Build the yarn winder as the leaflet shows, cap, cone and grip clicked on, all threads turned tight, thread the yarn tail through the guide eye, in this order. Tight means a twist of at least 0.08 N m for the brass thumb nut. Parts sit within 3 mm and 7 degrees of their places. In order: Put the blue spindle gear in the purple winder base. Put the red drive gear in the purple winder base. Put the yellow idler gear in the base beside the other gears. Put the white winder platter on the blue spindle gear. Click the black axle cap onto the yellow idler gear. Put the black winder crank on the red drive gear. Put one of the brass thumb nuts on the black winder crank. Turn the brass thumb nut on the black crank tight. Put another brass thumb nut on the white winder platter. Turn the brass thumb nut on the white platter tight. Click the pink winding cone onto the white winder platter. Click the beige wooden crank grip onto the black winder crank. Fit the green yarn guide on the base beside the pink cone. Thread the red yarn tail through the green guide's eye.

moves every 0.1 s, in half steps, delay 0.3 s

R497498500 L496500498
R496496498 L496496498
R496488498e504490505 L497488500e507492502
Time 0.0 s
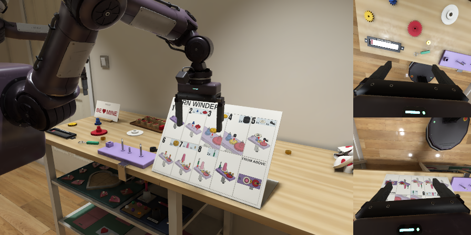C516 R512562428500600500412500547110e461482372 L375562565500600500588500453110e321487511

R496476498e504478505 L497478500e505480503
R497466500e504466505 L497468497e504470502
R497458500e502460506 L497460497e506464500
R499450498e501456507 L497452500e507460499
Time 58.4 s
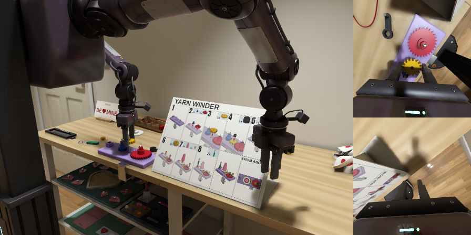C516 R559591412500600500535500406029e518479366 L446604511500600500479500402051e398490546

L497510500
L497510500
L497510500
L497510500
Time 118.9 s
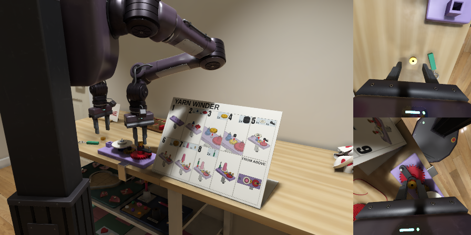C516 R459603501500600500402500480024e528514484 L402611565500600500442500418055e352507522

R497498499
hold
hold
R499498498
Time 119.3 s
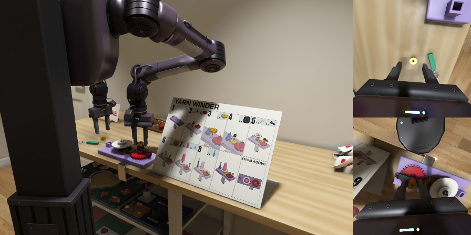C516 R459603501500600500402500519032e527515484 L402611565500600500442500418055e352507522

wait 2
R499498498500454500500
R499498498500406500500
R499498498500392500500
R497500499500392500500e499482515
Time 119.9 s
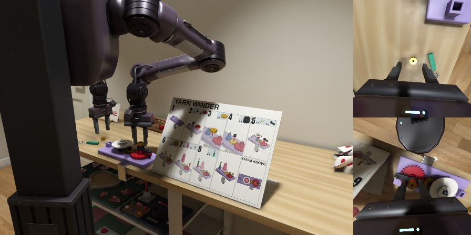C516 R459603501500600500402500518032e527515484 L402611565500600500442500418055e352507522

R497500499500392500500
R499498498500392500500
R499498498500392500500
R499498498500394500500e496482514
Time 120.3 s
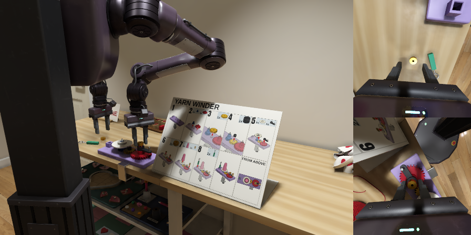C516 R459603501500600500417500445032e527512486 L402611565500600500442500418055e352507522

R499498496500394500500
R499498498502392499500
R497498499502392499500
R499498498500392500500e492482515
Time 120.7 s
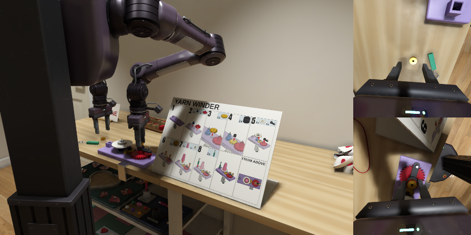C516 R459603501500600500485500401032e527509488 L402611565500600500442500418055e352507522

R499498498500392500500
R499498498500392500500
R499498498500392500500e490480516
R499500498500392500500
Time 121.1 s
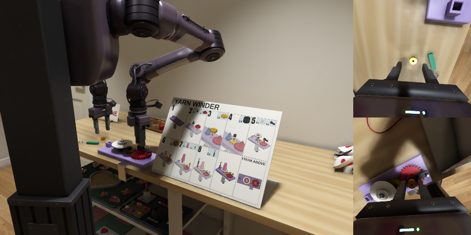C516 R459603501500600500571500429032e526504491 L402611565500600500442500418055e352507522

R499498498500392500500
R497498499502392499500
R499498498502394499500e488476516
R499498498500392500500
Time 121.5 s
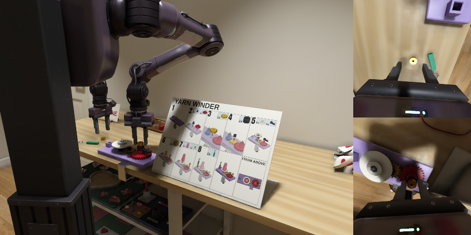C516 R459603501500600500600500505032e525500494 L402611565500600500442500418055e352507522

R499498498500392500500
R499500498500392500500
R499500498499392498500
R499498498499392498500
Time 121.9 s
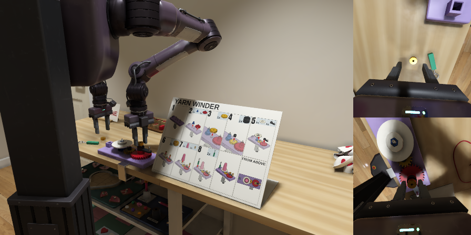C516 R459603501500600500571500570032e523496497 L402611565500600500442500418055e352507522

R499498498500392500500e492488507
R497498499500392500487
R499498496500394500500
R499498498500400500500
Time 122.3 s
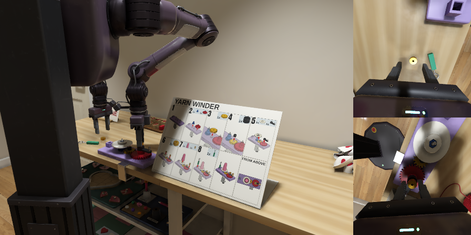C516 R459603501500600500486500599032e520492500 L402611565500600500442500418055e352507522

R499500498500438500500
R499498498500480500500
hold
hold
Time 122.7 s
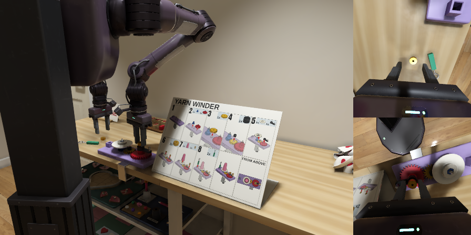C516 R459603501500600500425500566027e518489502 L402611565500600500442500418055e352507522

R499500496500500500494
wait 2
R499500496500550500500
R499500496500600500500
R499500496500614500500
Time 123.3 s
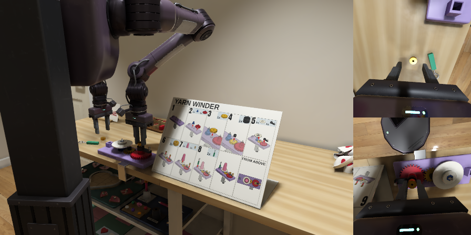C516 R459603501500600501419500559024e518488502 L402611565500600500442500418055e352507522

R499500496501616502500
R499500496501616502500
R499500496500616500500
R499500496500616500500
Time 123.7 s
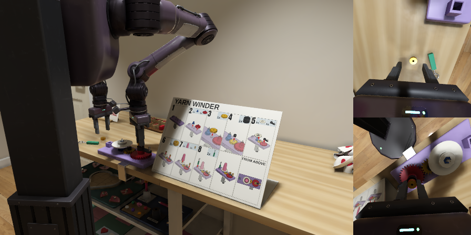C516 R459603501500600500477500597024e522494499 L402611565500600500442500418055e352507522

R499500496501618502500
R499500496500616500500e507518489
R499500496500616500500
R499500496500616500500
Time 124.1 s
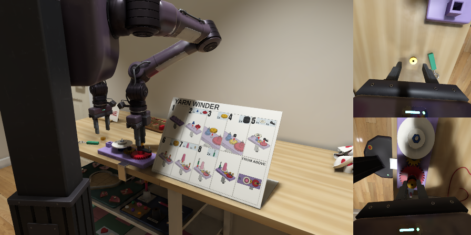C516 R459603501500600500561500579024e525500495 L402611565500600500442500418055e352507522

R499500496500618500500
R499500496500618500500e505516490
R499500496500616500500
R499500496500616500500
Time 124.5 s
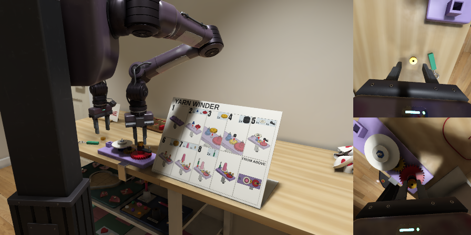C516 R459603501500600500599500514024e526503493 L402611565500600500442500418055e352507522

R499500496501616502500
R499500496501616502500e503514489
R499500496500614500500
R499500496500614500500
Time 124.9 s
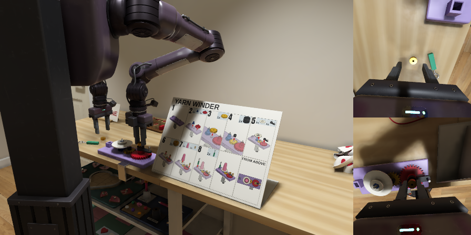C516 R459603501500600500572500431024e526507490 L402611565500600500442500418055e352507522

R499500496501616502500
R499500496501616502500e501512491
R499500496500616500500e499496504
R499500496500616500500
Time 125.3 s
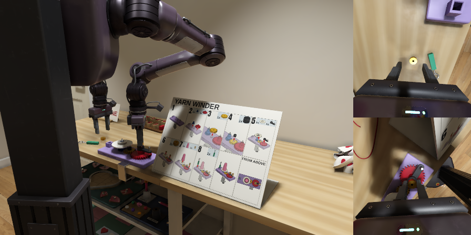C516 R459603501500600500481500402024e527512486 L402611565500600500442500418055e352507522

R499500496500616500510e499506498
R499500496500614500509
R499500496500606500500
R499500496500566500500
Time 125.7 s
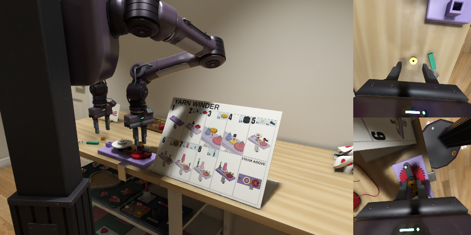C516 R459603501500600501417501444024e527512486 L402611565500600500442500418055e352507522

R500500500500524500500
hold
hold
hold
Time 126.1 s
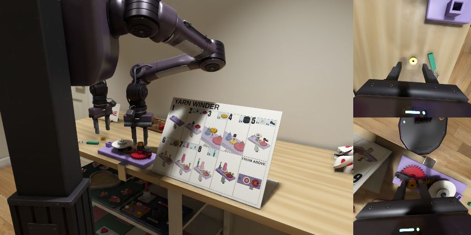C516 R459603501501600500401501513033e527514485 L402611565500600500442500418055e352507522

hold
R499498498500450500500
R499498498500400500500e499486511
R497498499500386500500
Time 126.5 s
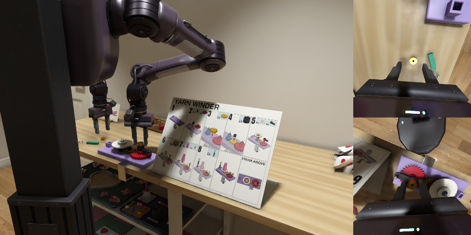C516 R459603501500600500401500515033e527514484 L402611565500600500442500418055e352507522

R497498499500384500500
R499498498500384500500e498482513
R499498498500384500500
R499498498500384500500
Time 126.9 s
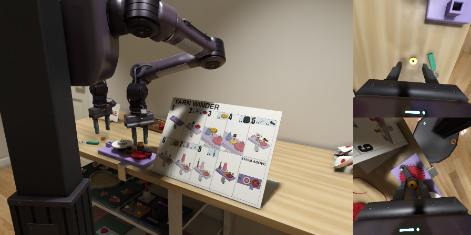C516 R459603501500600500415500447033e527512486 L402611565500600500442500418055e352507522

R499498496500386500500e496480514
R499498498502384499500
R497498499502384499500
R499498498500384500500e492482515
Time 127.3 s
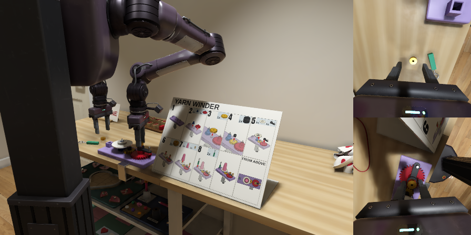C516 R459603501500600500488500401033e527509488 L402611565500600500442500418055e352507522

R499498498500384500500
R499498498500384500500
R499500498500386500500e490478516
R499500498499386498500
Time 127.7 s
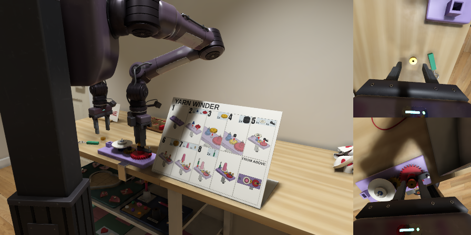C516 R459603501500600500578500437033e526503492 L402611565500600500442500418055e352507522

R497498499502384499500
R499498498500384500500
R499498498500384500500e488474516
R499498498500386500500
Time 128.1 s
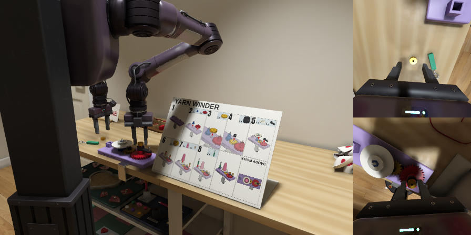C516 R459603501500600500598500521033e524499495 L402611565500600500442500418055e352507522

R499498498500386500500
R499498496500384500500
R499498498500384500500
R499500498500384500500e496492506
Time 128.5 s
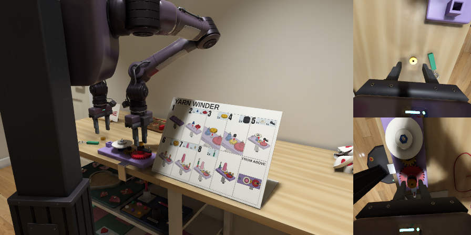C516 R459603501500600500555500583033e522495498 L402611565500600500442500418055e352507522

R499500498500384500486
R497498499500384500500
R497498499500394500500
R499498498500434500500
